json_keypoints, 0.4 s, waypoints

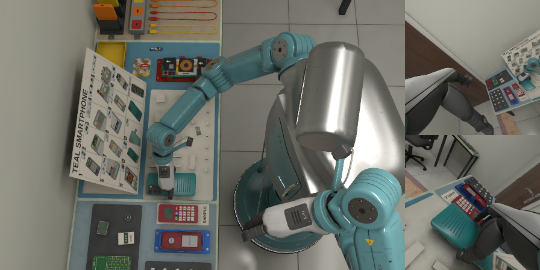R 467 -67 860, 0 0 -100, 27 96 0, 49, tips 15 4 124, 15 91 125, 6 44 64. L 256 198 1483, 0 0 -100, -100 0 0, 96, tips 15 12 123, 21 -106 124, 4 -106 125. Base. Camera 387 268 2296, -4 -32 -95, -97 24 -4
{"right": {"points": [467.3, -66.3, 980.5, 457.6, -99.7, 860.6, 476.1, -33.5, 860.4], "thumb": [15.1, 3.6, 123.9], "index": [14.6, 91.0, 125.2], "middle": [6.4, 43.6, 64.3]}, "left": {"points": [256.2, 198.5, 1603.3, 198.0, 198.3, 1483.4, 314.0, 198.3, 1483.2], "thumb": [15.2, 12.0, 123.1], "index": [21.2, -105.7, 124.2], "middle": [4.1, -106.2, 125.3]}, "base": [0.0, 0.0, 0.000]}

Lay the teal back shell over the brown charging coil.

{"right": {"points": [459.4, -88.6, 992.1, 451.7, -114.7, 872.1, 466.2, -62.9, 872.0], "thumb": [15.4, 18.5, 123.5], "index": [15.3, 76.5, 125.3], "middle": [6.4, 44.6, 62.3]}, "left": {"points": [255.9, 198.7, 1603.2, 197.7, 198.4, 1483.3, 313.7, 198.4, 1483.1]}}
